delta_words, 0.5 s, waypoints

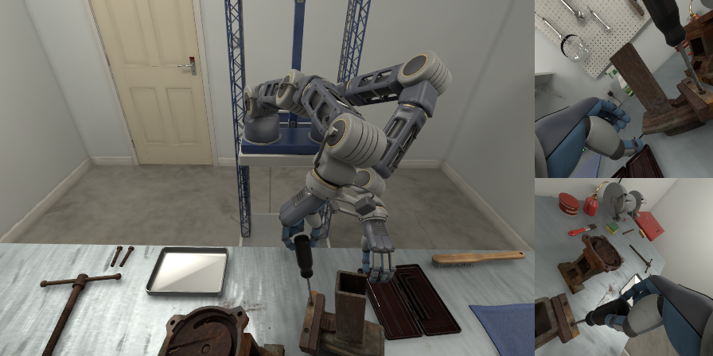R 68 404 365, 17 98 -5, -98 17 -8, 14, tips 14 21 104, 13 58 105, 5 38 53, -9 36 47. L 237 536 396, -8 90 -42, -8 42 91, 30, tips 13 -18 105, 18 -61 105, 3 -60 105, -10 -61 102. Camera 667, 0 57 82, 100 0 0

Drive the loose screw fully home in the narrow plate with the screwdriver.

R left 1 up 5 tipnear 6 ccw 36 tipleft 1 close 14t504534485i506466483m500500500r500500500 L right 0 open 1t500500499i500499500m500500500r500500500
